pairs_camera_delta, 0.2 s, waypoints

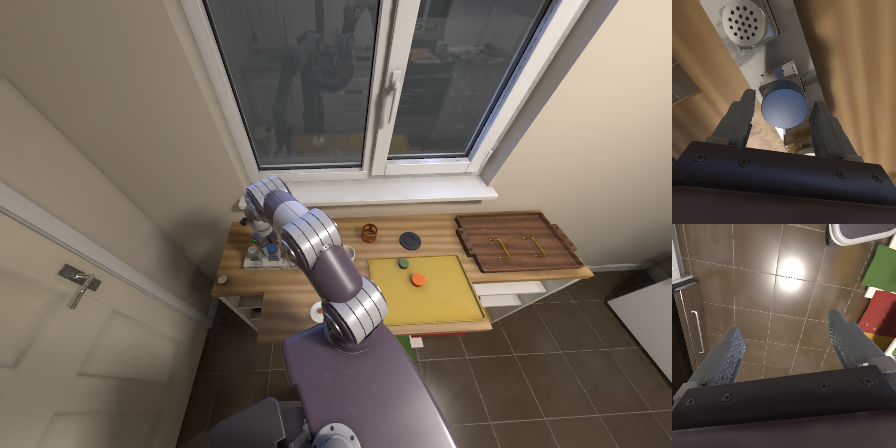R 472 748 277, 0 62 78, -40 -72 57, 94. L -272 97 940, -1 61 79, 54 -67 52, 62. Base. Head 67 52. Camera 1764, 0 -62 -78

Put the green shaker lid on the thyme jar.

R: position x=+0 y=+0 z=+0 rotation rx=+0.0 ry=+0.0 rz=+0.0 | L: position x=+15 y=-19 z=-25 rotation rx=+0.0 ry=-1.8 rz=-2.4 | base forward=+0 left=+0 turn_left=+0.0 | head pan=-0.1 tilt=+0.0
